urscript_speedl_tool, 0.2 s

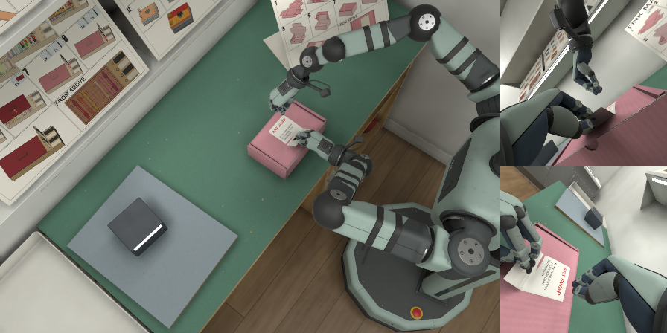R 46 1194 703, 0 100 0, -89 0 -46, 0, tips 11 34 104, 18 40 105, 3 41 105, -10 42 102. L 103 1228 631, -60 64 48, 62 75 -24, 0, tips 12 -33 104, 21 -40 105, 5 -43 105, -9 -36 46. Base. Camera 2119, -4 92 40, 100 4 0

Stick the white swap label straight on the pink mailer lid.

speedl(in_tool([0.048, 0.078, 0.097, 0.00, 0.00, 0.00]), a=5) # right
rq_move(255) # right
set_thumb([0.000, 0.000, 0.000]) # right
set_index([0.000, 0.000, 0.000]) # right
set_middle([0.000, 0.000, 0.000]) # right
set_ring([0.000, 0.000, 0.000]) # right
speedl(in_tool([-0.005, 0.001, 0.001, 0.00, 0.00, 0.00]), a=5) # left
rq_move(255) # left
set_thumb([0.000, 0.000, 0.000]) # left
set_index([0.000, 0.000, 0.000]) # left
set_middle([0.000, 0.000, 0.000]) # left
set_ring([0.000, 0.000, 0.000]) # left
set_base([0.000, 0.000, 0.00])
